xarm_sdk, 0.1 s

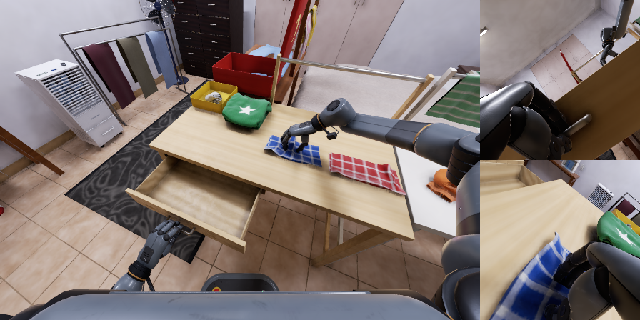R 626 -229 796, -5 3 -100, 37 93 1, 34, tips 17 24 123, 26 74 125, 6 75 124, -15 78 121. L 315 217 702, 74 -36 -57, -52 23 -82, 3, tips 17 -34 122, 24 -54 123, 6 -54 123, -13 -54 121. Base. Head 0 50. Camera 127 0 1311, 64 0 -77, 0 -100 0
right.set_servo_cartesian([625.9, -228.8, 796.4, 179.6, -3.0, 158.3])
right.set_gripper_position(303)
right.move_thumb(17.4, 24.1, 123.0)
right.move_index(26.0, 74.3, 124.8)
right.move_middle(5.6, 75.3, 123.8)
right.move_ring(-15.4, 78.4, 121.3)
left.set_servo_cartesian([314.8, 217.2, 702.2, -124.6, -0.9, -115.3])
left.set_gripper_position(31)
left.move_thumb(17.0, -33.9, 122.5)
left.move_index(24.1, -53.8, 123.2)
left.move_middle(5.6, -54.1, 122.6)
left.move_ring(-13.2, -53.9, 120.8)
base.move(0.0, 0.0, 0.0)
head.move(0.0, 50.0)

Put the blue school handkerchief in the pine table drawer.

right.set_servo_cartesian([623.9, -231.8, 794.2, 179.8, -3.2, 158.3])
right.set_gripper_position(401)
right.move_thumb(16.9, 16.1, 123.2)
right.move_index(26.5, 77.6, 124.6)
right.move_middle(5.6, 76.6, 124.4)
right.move_ring(-15.4, 76.9, 120.8)
left.set_servo_cartesian([313.3, 218.0, 702.1, -124.8, -1.1, -115.0])
left.set_gripper_position(0)
left.move_thumb(21.8, -63.0, 109.4)
left.move_index(23.1, -39.3, 116.0)
left.move_middle(5.6, -47.2, 118.9)
left.move_ring(-13.2, -48.1, 118.2)
